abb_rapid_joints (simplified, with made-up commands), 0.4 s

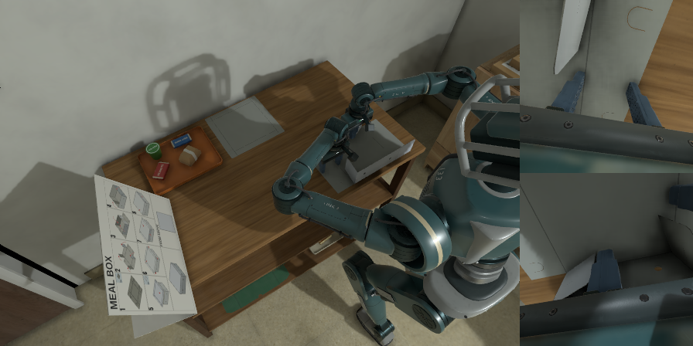R joints 89 13 -92 79 -91 87 -114, 496 -12 47, 1 1 -100, -1 100 1, 0. L joints 83 35 -91 102 -96 86 -114, 446 123 13, 0 0 -100, 2 100 0, 59. Torso joints 299. Base. Camera -83 639 1075, 51 -22 -83, -50 -86 -8
T_ROB_R: MoveAbsJ [88.9,13.2,-92.1,79.5,-91.0,87.0,-114.1], v10, fine, tool0;
T_ROB_R: g_MoveTo 0.0;
T_ROB_L: MoveAbsJ [83.4,35.0,-91.5,101.9,-96.2,86.2,-113.9], v10, fine, tool0;
T_ROB_L: g_MoveTo 59.3;
Set_torso [299.3];
Set_base [0.0,0.0,0.0];

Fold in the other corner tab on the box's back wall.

T_ROB_R: MoveAbsJ [90.7,15.0,-90.8,78.9,-89.3,89.0,-116.4], v80, fine, tool0;
T_ROB_R: g_MoveTo 1.5;
T_ROB_L: MoveAbsJ [83.1,34.7,-91.9,101.5,-96.5,86.2,-113.8], v10, fine, tool0;
T_ROB_L: g_MoveTo 59.6;
Set_base [0.0,0.2,0.0];
